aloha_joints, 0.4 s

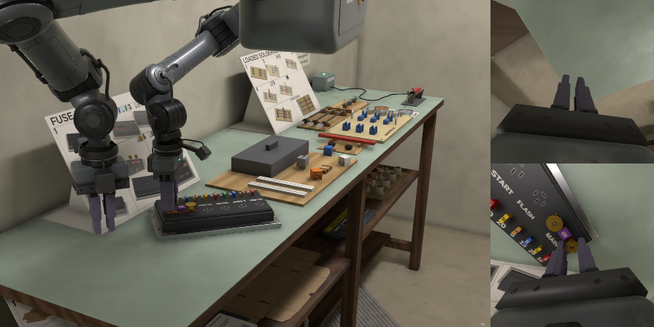R joints 55 18 -97 96 -74 -35 151, 321 -46 74, 0 0 -100, -23 97 0, 23. L joints 83 54 -123 125 -58 -25 -71, 301 260 152, 0 0 -100, -71 -71 0, 14. Torso joints 631. Base. Camera -324 1191 649, 33 -89 -33, -94 -35 1
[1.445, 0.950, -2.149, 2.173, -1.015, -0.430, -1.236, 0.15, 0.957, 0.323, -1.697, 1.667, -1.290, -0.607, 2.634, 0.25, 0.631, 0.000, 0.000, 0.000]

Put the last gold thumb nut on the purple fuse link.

[1.444, 0.950, -2.149, 2.173, -1.015, -0.430, -1.236, 0.15, 0.941, 0.326, -1.677, 1.665, -1.299, -0.619, 2.815, 0.00, 0.631, 0.000, 0.000, 0.000]
